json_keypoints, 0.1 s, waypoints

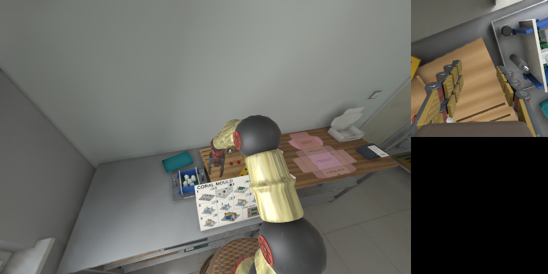R 572 62 998, -1 1 -100, 18 98 1, 56. Base. Camera 60 184 1834, 71 -8 -70, -10 -99 0
{"arm": {"points": [573.2, 61.0, 1117.8, 565.1, 24.8, 997.5, 578.8, 99.7, 998.2]}, "base": [0.0, 0.0, 0.000]}

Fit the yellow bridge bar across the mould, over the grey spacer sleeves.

{"arm": {"points": [578.9, -2.0, 1101.5, 565.3, -37.5, 981.5, 591.8, 33.9, 981.6]}, "base": [-0.2, 0.7, 0.000]}
